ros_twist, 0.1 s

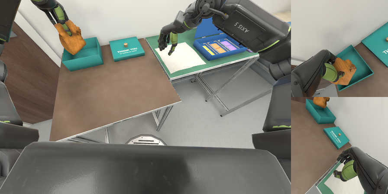R 524 -81 133, 0 1 -100, 74 68 1, 34, tips 15 22 124, 21 71 126, 4 72 125, -12 72 122, -28 74 109. L 587 382 179, -9 -4 -100, -93 -35 9, 10, tips 14 -31 125, 20 -57 126, 4 -55 125, -13 -53 122, -27 -52 109. Base. Camera 90 3 418, 51 2 -86, 3 -100 0

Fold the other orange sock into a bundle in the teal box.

right_twist: {linear: {x: 0.000, y: 0.000, z: 0.000}, angular: {x: 0.00, y: 0.00, z: 0.00}}
right_gripper: {position: 0.034}
right_thumb: {thumb_x: 0.000, thumb_y: 0.000, thumb_z: 0.000}
right_index: {index_x: 0.000, index_y: 0.000, index_z: 0.000}
right_middle: {middle_x: 0.000, middle_y: 0.000, middle_z: 0.000}
right_ring: {ring_x: 0.000, ring_y: 0.000, ring_z: 0.000}
right_little: {little_x: 0.000, little_y: 0.000, little_z: 0.000}
left_twist: {linear: {x: 0.000, y: -0.003, z: -0.023}, angular: {x: 0.00, y: 0.00, z: 0.00}}
left_gripper: {position: 0.000}
left_thumb: {thumb_x: 0.000, thumb_y: 0.000, thumb_z: 0.000}
left_index: {index_x: 0.000, index_y: 0.000, index_z: 0.000}
left_middle: {middle_x: 0.000, middle_y: 0.000, middle_z: 0.000}
left_ring: {ring_x: 0.000, ring_y: 0.000, ring_z: 0.000}
left_little: {little_x: -0.001, little_y: 0.009, little_z: 0.000}
cmd_vel: {linear: {x: 0.000, y: 0.000}, angular: {z: 0.00}}
